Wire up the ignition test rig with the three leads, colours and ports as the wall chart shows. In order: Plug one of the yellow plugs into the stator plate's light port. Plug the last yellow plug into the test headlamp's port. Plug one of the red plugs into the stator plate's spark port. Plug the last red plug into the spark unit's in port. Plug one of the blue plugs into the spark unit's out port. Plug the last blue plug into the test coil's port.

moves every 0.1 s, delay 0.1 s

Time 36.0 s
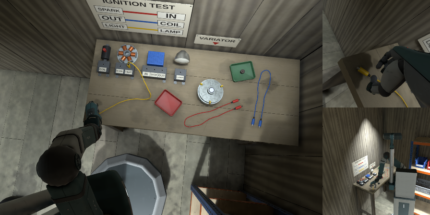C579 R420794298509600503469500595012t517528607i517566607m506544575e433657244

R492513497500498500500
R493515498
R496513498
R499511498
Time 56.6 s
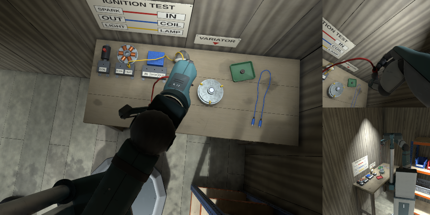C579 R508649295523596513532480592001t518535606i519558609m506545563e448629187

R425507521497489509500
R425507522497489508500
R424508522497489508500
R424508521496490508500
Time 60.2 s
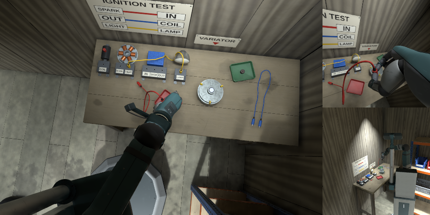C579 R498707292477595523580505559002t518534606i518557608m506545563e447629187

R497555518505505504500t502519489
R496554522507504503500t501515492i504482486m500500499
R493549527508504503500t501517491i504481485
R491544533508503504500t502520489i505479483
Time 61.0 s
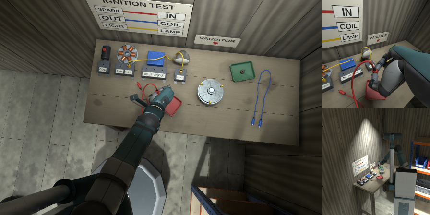C579 R491745314469586540586507551002t518534606i519557608m506545562e460638217

R482518553508501505500
R482519553508501506500
R483523550508502506500
R484529546508502506500
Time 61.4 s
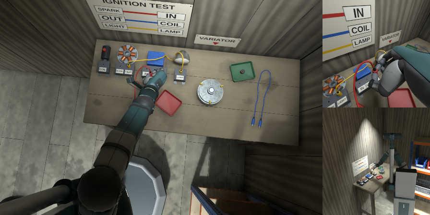C579 R483753336463578550586509550002t518534606i519557608m506545563e461648234

R488539536506502505500
R492548526505501503500
R496552514
R499550505
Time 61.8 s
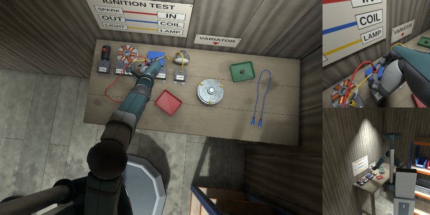C579 R478769352458571557586511549002t518534606i519557608m506545563e462664249

R500537501
R500522500t503523486i506477479
R501509500t502519490i505479483m500501498
Rt501515493i504482486
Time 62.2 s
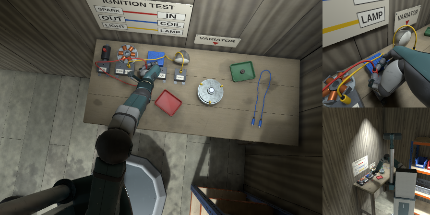C579 R477785353458570557586511550002t518534606i518557608m506545563e463676256

Rt501511495i503486489
Rt501510496
Rm500500501
R500500500
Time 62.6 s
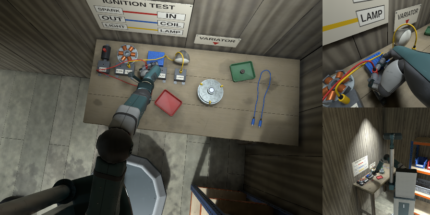C579 R478786353458570558586510550002t518534606i519557608m506546561e463676257

hold
Rt501512494i502488492m500499501
hold
hold
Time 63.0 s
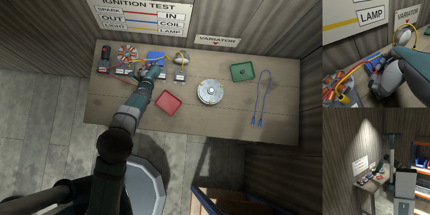C579 R478786353458570558586510550003t518533608i519556607m506546562e463676257

hold
hold
R500485499
R500469499
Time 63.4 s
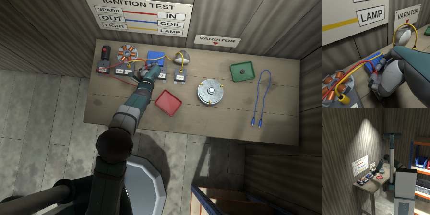C579 R478785353458570557586511550003t518533608i519556607m506545563e463676257

R498451498t501514493i503487492
R496439495499499500500t501513494i503488493
R493433491498499500500t501514493i503487492
R489434486496498500500t501517490i503485490
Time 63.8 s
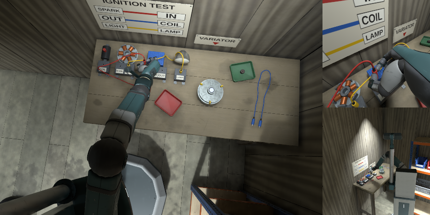C579 R477763351458571557586511550003t518533608i519556607m506545563e461663249

R485437481495496499500t502520488i504483488
R481439476495495498500t502522486i504481486
R478441473494495498500t503524484i505479484
R477442471493494499500t503526482i505478482
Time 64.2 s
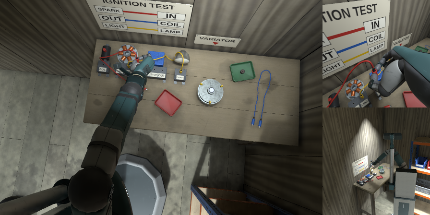C579 R471737342457575550584512554002t517533608i519556607m506545563e456645232

R476443470493494498500
R476444470493493498500t503527481
R475443470493493498500
R476443471492493499500
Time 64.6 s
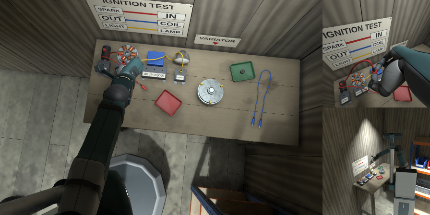C579 R461713329455580539579515559002t518533608i519556607m506545563e450634211

R475443471492493499500
R476443470493493498500
R478444468494492498500
R484451466494494498500
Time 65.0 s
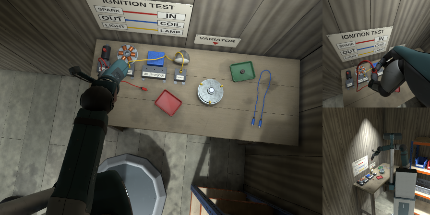C579 R452690316454585527574520565002t518533608i519556607m506545563e447630195

R505480466497499499500
R526513470501506499500
R539537478504509499500t503525482i505479484
R543547485505510499500
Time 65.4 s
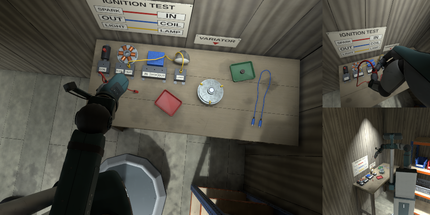C579 R457686302456586527576519563002t518533608i519556607m506545563e445629182

R544551489505511499500t503526480i505478483
R546552490506512499500
R547552489506512498500
R547552489506511498500
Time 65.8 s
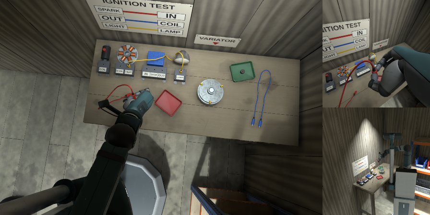C579 R475707298463584540585513551002t518534608i519556607m506545563e445629181

R547552489506511497500
R547552489506511497500
R547552489505511497500
R547552489505511497500
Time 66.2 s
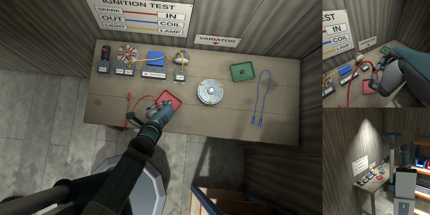C579 R494729295473581552592507538002t518534608i519556607m506545563e450630191

R547553489506511497500
R547553488506511497500
R547553488505510496500
R545551489505509496500
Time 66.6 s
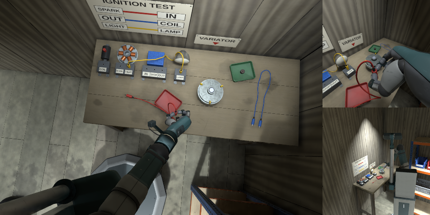C579 R512750291484577562597501524002t518534608i519556607m506545563e464636209

R537542491504508497500
R528531492503506498500
R516517495502503498500
Ri505479485
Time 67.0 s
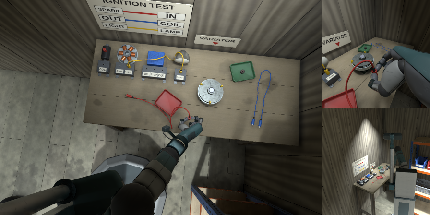C579 R526766288493574567599496514002t518534608i519557607m506545563e480647222

Rt503522484i504482488m500501499
Rt502518487i503485491m500501498
Rt501514490i502489493
Rt501513491i502489494
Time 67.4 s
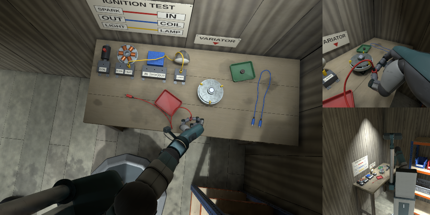C579 R527767288494574567599495514002t518534608i518557608m506546561e481649223

Rm500500501
hold
hold
hold
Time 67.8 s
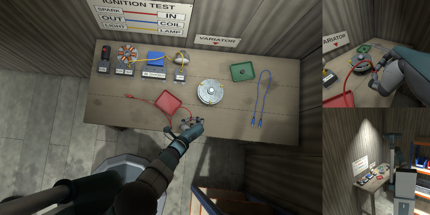C579 R527767288494574567599495514002t518534606i518557608m506546562e481649223

hold
hold
hold
R499493514503502505500
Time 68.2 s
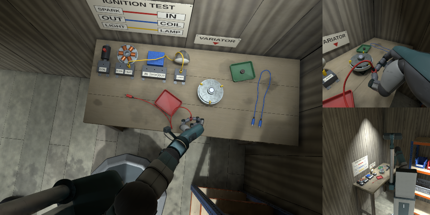C579 R527767288494574567599495514002t518534606i518557609m506546562e481649223

R498487530506503509500
R497482542508504512500
R496480549509505514500t501515491i503486490m500499501
R492480551508504514500t502517489i504483488
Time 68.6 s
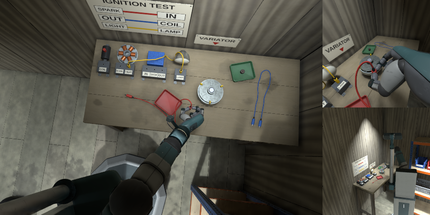C579 R526761302488566574599508509002t518534606i518557609m506546562e479648225

R485483551507501511500t502520488i504481487
R477488549505497507500t503522485i505479484
R469494546503494503500t503524483i506478482
R462499541502490498500t503525482i506477481
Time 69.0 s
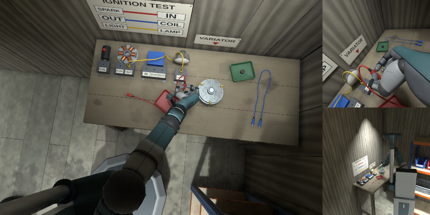C579 R518754323478558579597522511002t518534606i518557609m506545563e474650230

R457503537502487494500
R454505534501486492500
R453507533501485492500
R453511532501485491500
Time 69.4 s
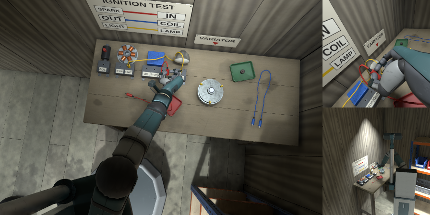C579 R500756338469559575595513529002t518534607i518557608m506545563e469654238

R455517531501486491500
R461528526502488493500t502526480i505478483
R468539521502491494500t503524481i504483490
R479547513501494496500t503523484
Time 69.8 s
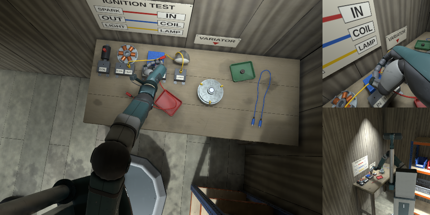C579 R482765350462562569588502547000t519540604i520550603m506545563e464662247

R489547507t503521486i504482488
R496529502t503522484i504481486
R499509499500500500500t504523483i505480485
hold
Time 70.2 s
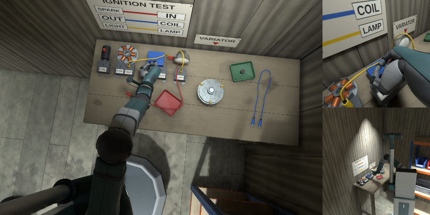C579 R478780353461562568586499550000t518541605i520549605m506545563e463675256

Rt504523483m500500499
R501500500t503519486i504484488m500501498
R500500500t503516487i504487489m500500498
Rt501507494i501497495m500500502
Rt499492499i499512501m500499506
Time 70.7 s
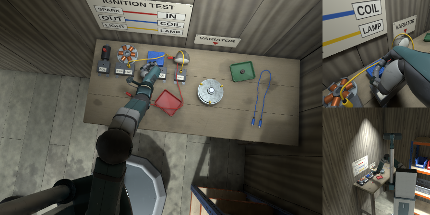C579 R478780353461562568586499550000t518541605i520549605m506545561e463675256

Rt499484501i498520503m500498509
Rt499484502i498518504m500499506
Ri499510502m500500506
R498499496499499499500t500497501i500502501m500500505
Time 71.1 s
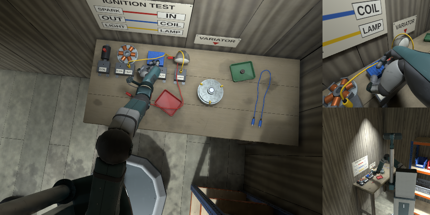C579 R478780353461562568586499550014t517526605i518568608m506543570e463675256

R494498486497498498500i500499500
R489497474495497497500
R484502464493495495500t500501500
R482508459492493494500i500499500
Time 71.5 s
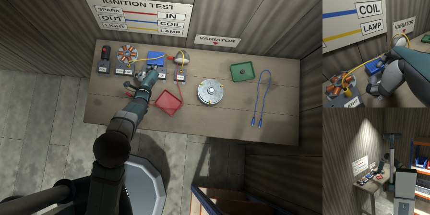C579 R475780345461567563585499553016t517525606i518568608m506543574e463671254

R481512458491493494500t500501500
R480515458491493495500t500501500
R480518460491493495500i500499500
R483520464492493495500t500501500
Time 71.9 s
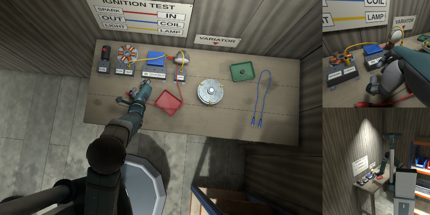C579 R467786326462577550579499562014t517526606i518568608m506543574e460665251

R488520474494495496500t500501500
R492517484497497498500
R495510494
hold
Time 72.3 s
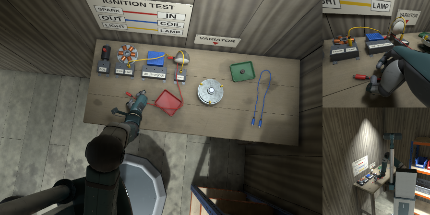C579 R463794316462582542574500567013t517527606i518567608m506543574e459666252

hold
hold
R491503508500498500500
R483508516500496500500
R483512516500496500500
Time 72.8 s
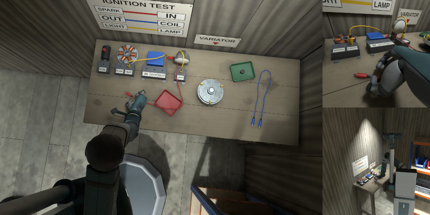C579 R461794317461582542574500568013t517527606i518567608m506543574e458668253

R489514510500497500500
R495514504
R498513500t500504500i500495500
R500508500
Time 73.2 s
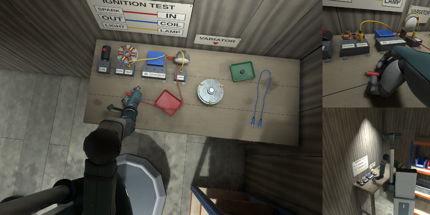C579 R456800322460582540571500571013t517527606i518567608m506543574e456673257

Rt500504500i500495500
Ri500495500
Rt500502500i501495500
Rt500502500i501495500
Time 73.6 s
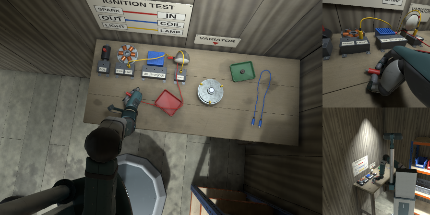C579 R456802322460582540571500571006t518531606i518561608m506543574e456675258

Rt500503500i501495500
Rt500503499i500496498
Rt501513493i502488492m500500498
Rt503522486i505480485m500500497
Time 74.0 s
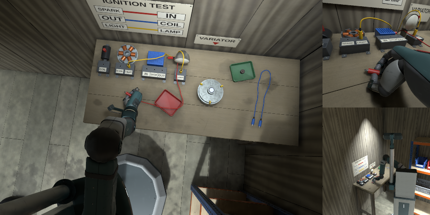C579 R456802322460582540571500571002t518533607i519557608m506543574e456675258

Rt503524484i505479484m500500497
R500497500t502522486i504481487m500500497
R500493500t501518490i503484491m500500497
R500488500t501514492i503487493m500500497
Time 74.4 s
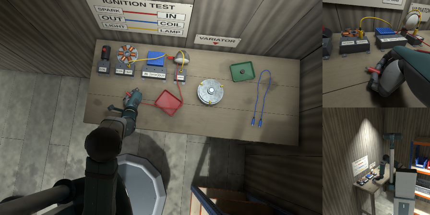C579 R456802322460582540571500571000t519535606i519556606m506543570e456675257

R500486500t500511494i502489495m500500497
R500491500i502489494m500500497
hold
Rm500500497
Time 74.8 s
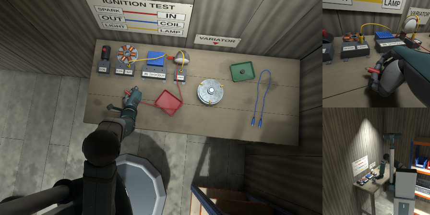C579 R456797322460582540571500571000t518534606i521556608m506543566e455671255

hold
hold
R500484500500499499500t503512493m500501499
R500467501500498497500
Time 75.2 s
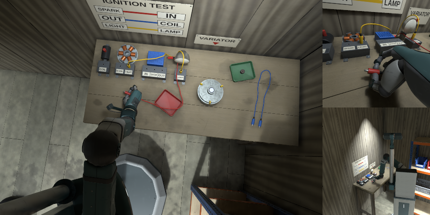C579 R456797322460582540571500571000t517535606i523555607m506543563e455671255

R499454505501494494500
R497449509502491490500
R496451513502486485500
R494456515503484481500
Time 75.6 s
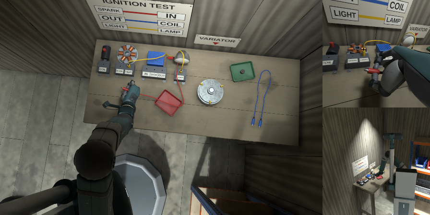C579 R456780324464585538564493576000t517535606i523555607m506544563e454658246

R494464516504483479500
R494471517504483479500
R494478517503483478500
R494483516504484478500t504512493m500501500
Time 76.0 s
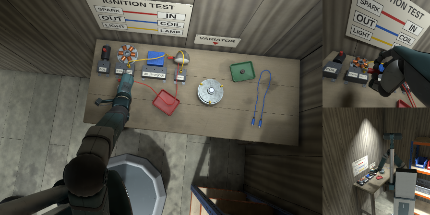C579 R454764331481591536539473588000t517535606i523555607m506544563e451650239

R494486516505484478500
R494489516504485478500t504513492i498487492
R494491516504485477500t503512493i498489493
R494494515505485477500t502513493i499488493
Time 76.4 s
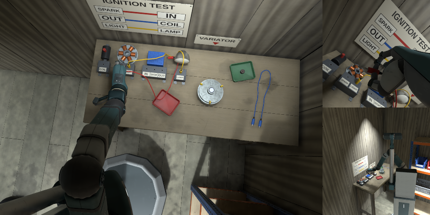C579 R453758338503592539506461592001t519535606i522556607m506545563e449650238

R494496515505486477500t501516491i502486492
R494498515505487477500t500513493i502489494
R494500515506487476500t501512494i502490495
R494503514506487476500t501514492i501486492
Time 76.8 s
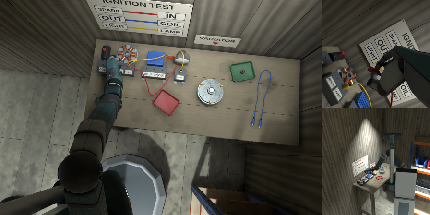C579 R451756345525584548473458587001t521535606i521556608m506545563e448653241

R494505515506488476500t502517490i500484489
R495508515506489476500t501514492i501486492
R495512515506489475500t500511494i502490494
R495517515506490475500t500514493i503487493
